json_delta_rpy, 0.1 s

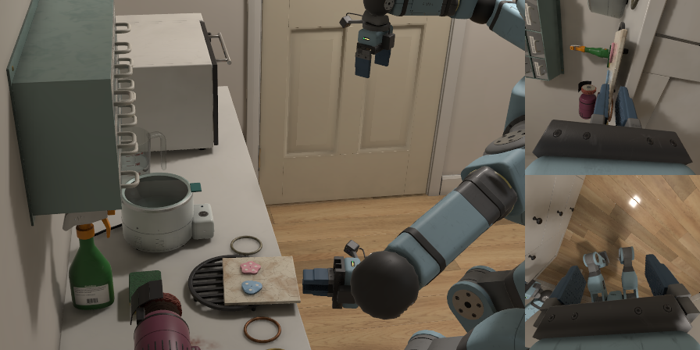R 563 -103 259, 0 0 -100, 0 -100 0, 94. L 365 493 21, 83 56 0, 0 0 -100, 14. Camera -247 1540 954, 50 -71 -49, -81 -58 2

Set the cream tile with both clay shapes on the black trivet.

{"left": {"position": {"x": 0.5, "y": 0.0, "z": 4.0}}}
